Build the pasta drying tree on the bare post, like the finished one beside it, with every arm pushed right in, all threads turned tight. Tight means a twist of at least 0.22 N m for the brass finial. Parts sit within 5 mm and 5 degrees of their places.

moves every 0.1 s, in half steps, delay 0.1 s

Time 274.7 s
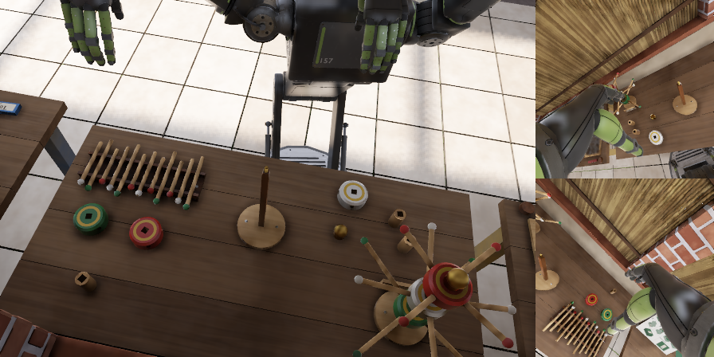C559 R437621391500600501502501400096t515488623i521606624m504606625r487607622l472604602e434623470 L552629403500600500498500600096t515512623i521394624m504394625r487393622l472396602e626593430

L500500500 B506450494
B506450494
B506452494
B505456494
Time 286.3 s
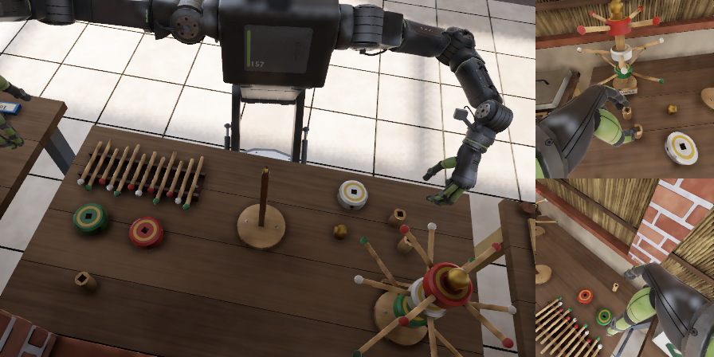C559 R385666375534594506514501401096t515488623i523606624m506606625r490540566l478539560e382658458 L618720377448586499497500600043t516480624i523422626m506421625r490460565l479461558e644689477

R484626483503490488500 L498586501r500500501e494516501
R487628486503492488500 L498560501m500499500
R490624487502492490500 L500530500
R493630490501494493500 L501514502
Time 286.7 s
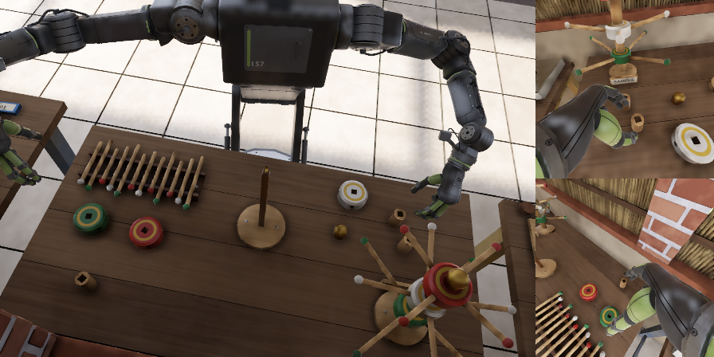C559 R381693372543590511522501402096t515488623i523606624m506606625r490540566l478539560e383674454 L618738377448585499497500600055t515488624i524418626m507418625r490460566l479461559e642692477

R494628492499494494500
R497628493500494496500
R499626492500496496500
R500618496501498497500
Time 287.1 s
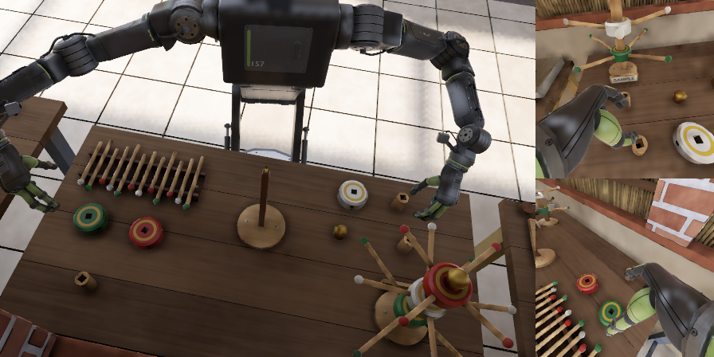C559 R380722370548587513527500404096t515488623i523606624m506606625r490540566l478539560e387688449 L618740377448586498497500600055t515488624i524418626m507418625r490460566l479461559e642693477

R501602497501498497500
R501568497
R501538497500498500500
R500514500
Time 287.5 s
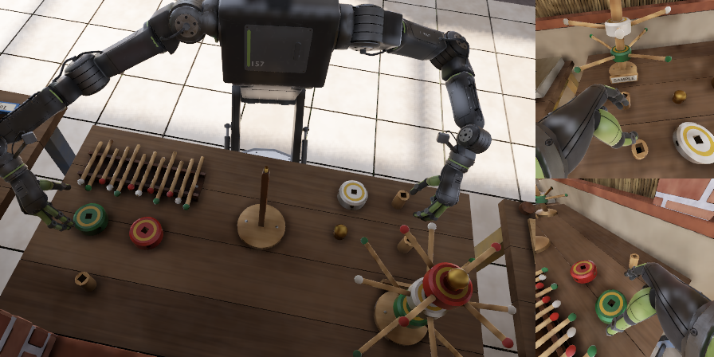C559 R381744369550585515528500404096t515488623i523606624m506606625r490540566l478539560e392697443 L618740377448586499497500600055t515488624i524418626m507418625r490460566l479461559e642693477

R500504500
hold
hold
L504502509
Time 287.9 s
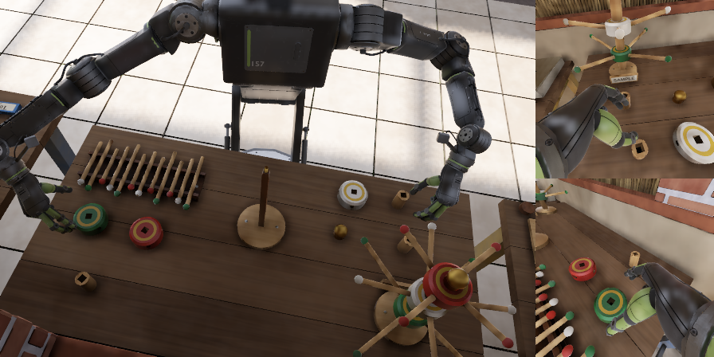C559 R381746369549586515529500404096t515488623i523606624m506606625r490540566l478539560e392698442 L618740377448586499497500600055t515488624i524418626m507418625r490460566l479461559e642693477

L509502524
L516500545
L520500559
L517500552
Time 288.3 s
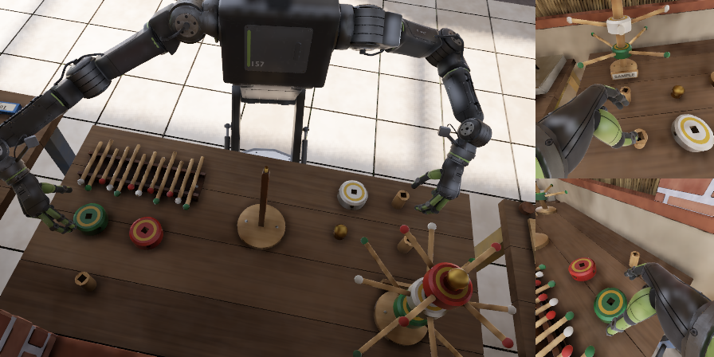C559 R381746369549586515529500404096t515488623i523606624m506606625r490540566l478539560e392698442 L620740384449586498496500600055t515488624i524418626m507418625r490460566l479461559e640694482

L513500534
L507502515
hold
hold
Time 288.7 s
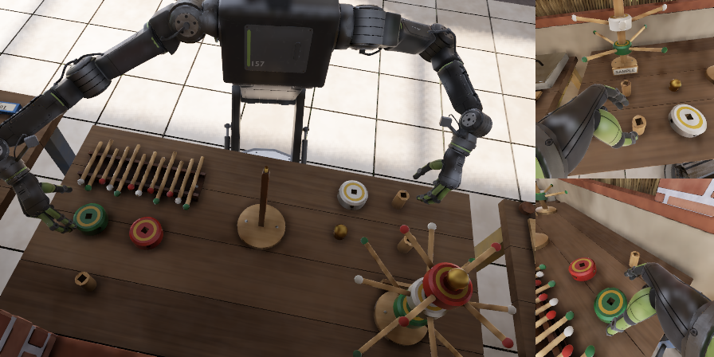C559 R381746369549586515529500404096t515488623i523606624m506606625r490540566l478539560e392698442 L623740390449586498497500600055t515488624i524418626m507418625r490460566l479461559e636696489

L500500500
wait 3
L496508500
L491518500
L482534499
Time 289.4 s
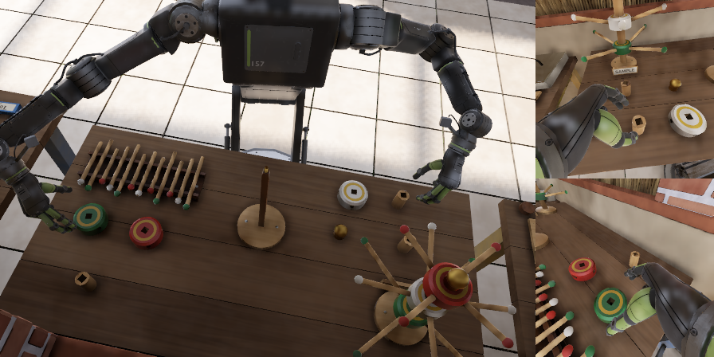C559 R381746369549586515529500404096t515488623i523606624m506606625r490540566l478539560e392698442 L622741390449586499497500600055t515488624i524418626m507418625r490460566l479461559e636696489

L475548498
L475552498e496512495
L480546500t500495500i500505500m500505500e496510495
L487536501e495510498
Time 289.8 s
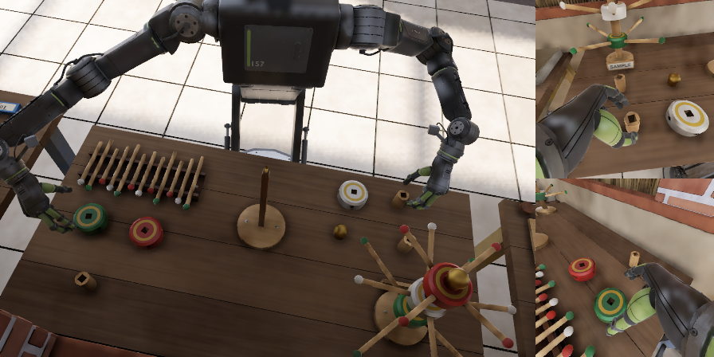C559 R381746369549586515529500404096t515488623i523606624m506606625r490540566l478539560e392698442 L618750390448586499497500600055t515488624i524418626m507418625r490460566l479461559e635699488

L492524501t500495500i500505500m500505500
L496512500t500496500i500506500m500505500
Lt500496500i500506500m500505500
L502500499500502500500t500496500i500506500m500505500
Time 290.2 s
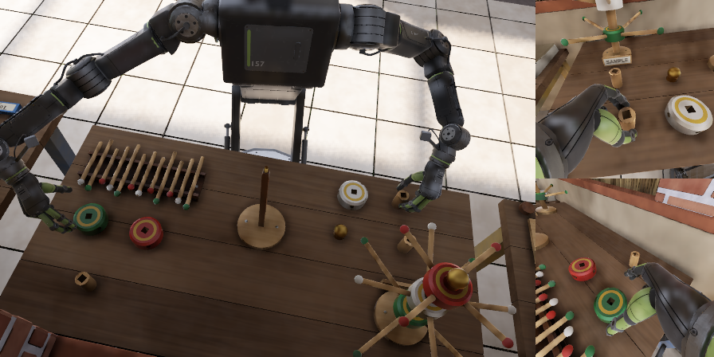C559 R381746369549586515529500404096t515488623i523606624m506606625r490540566l478539560e392698442 L616755390449586498497500600044t515483624i524425626m507424625r490460566l479461559e634701488

Lt500496500i500506500m500505500
Lt499496500i500506500m500505500
Lt499496500i500506500m500505500
Lt500501500i500501500m500505500
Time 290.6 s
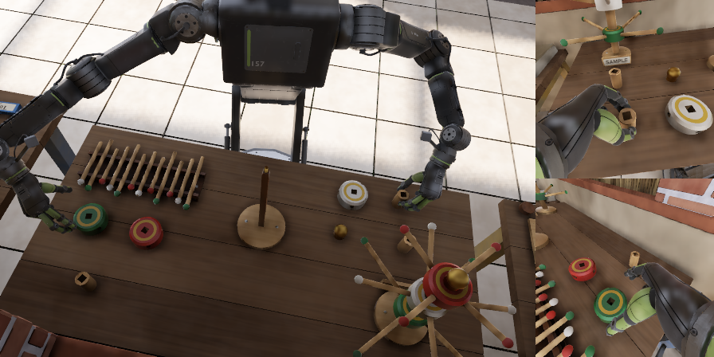C559 R381746369549586515529500404096t515488623i523606624m506606625r490540566l478539560e392698442 L616755390448586499497500600032t515479624i524432626m507430625r490460566l479461559e634701488

Lt501495499i500503499m500502499
Lt501486497i499506498m500504498r500500497l500499498
L500498500t502478495i499510497m499506497l501500497
L500486500m499508497r500500497l501500497
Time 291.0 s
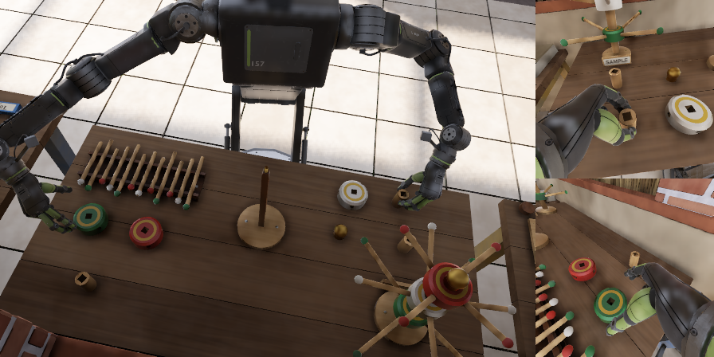C559 R381746369549586515529500404096t515488623i523606624m506606625r490540566l478539560e392698442 L616755390449586499497500600030t515478624i524434626m507432625r490460566l479461559e634701488

L498472496t502479495i498512497m499509497r500500497l501499498
L488462483501500502500r500500497l501500498
L474456468503502503500m500509497r500500497l500500498
L452460447506506504500r500500497l500500498
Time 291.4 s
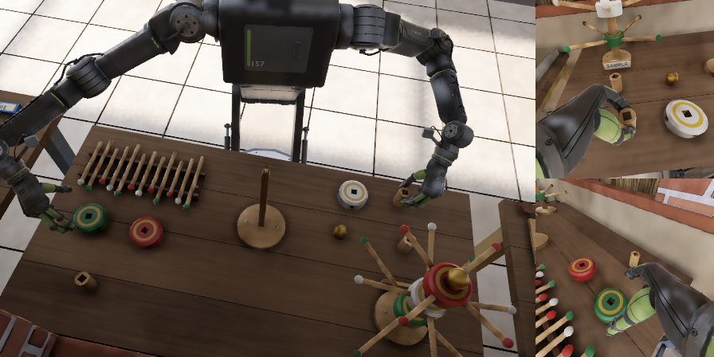C559 R381746369549586515529500404096t515488623i523606624m506606625r490540566l478539560e392698442 L614750388448586499497500600029t515477624i524434626m506432625r490460562l479460556e636699487

L433466434506508504500e543464417
L416462437507506506500r500499497l500499498
L408452447505506506500
L408442463502506505500
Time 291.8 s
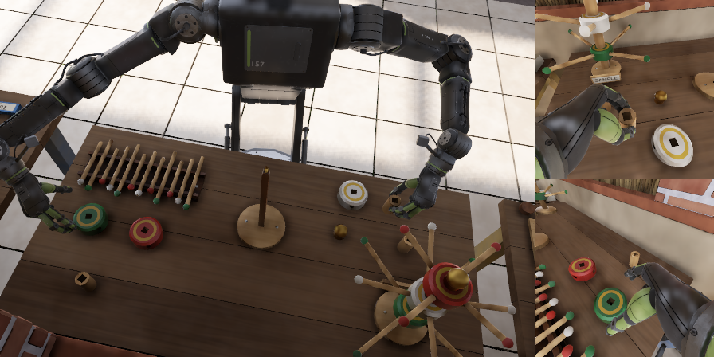C559 R381746369549586515529500404096t515488623i523606624m506606625r490540566l478539560e392698442 L600741376445584506503494600029t515477624i523434626m506433625r490460559l479460553e644691471

L414440475502504505500r500499499l500499499
L418438485501502506500
L423436491500502504500
L426434496499502503500r499499499l500499499
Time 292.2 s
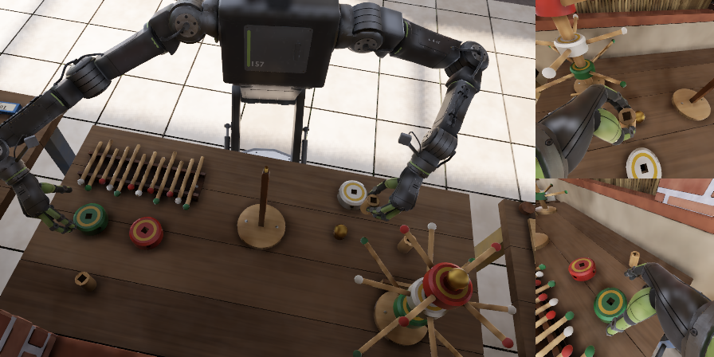C559 R381746369549586515529500404096t515488623i523606624m506606625r490540566l478539560e392698442 L580728371442581510507492599029t515477624i523434626m506433625r490459557l478459552e647686457

L429434499497502503500
L429432499497502503500
L432432500
L433432502498502501500
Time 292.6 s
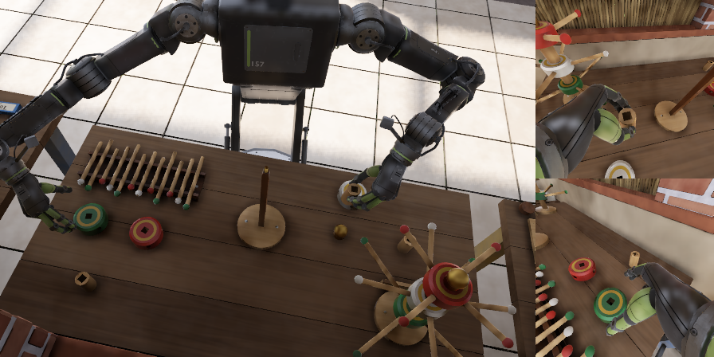C559 R381746369549586515529500404096t515488623i523606624m506606625r490540566l478539560e392698442 L564714371441580511509493599029t515477624i523434626m506433625r490458556l478458551e644692447

L435432501496504500500
L436430499
L436430499497502499500
L436430499496502495500
